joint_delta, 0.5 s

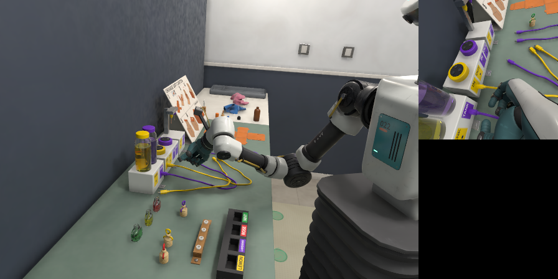R joints 14 25 111 -9 -95 136, 499 -447 99, 77 -4 -64, -35 -85 -38, 13, tips 17 28 106, 18 66 108, 6 44 74, -10 40 66, -22 39 59. Torso joints 299. Base. Camera 632 513 573, -22 -90 -37, -97 22 5

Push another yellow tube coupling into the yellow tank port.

R461454507416581375500t500500500i500499500m500500499r500500499l500500500
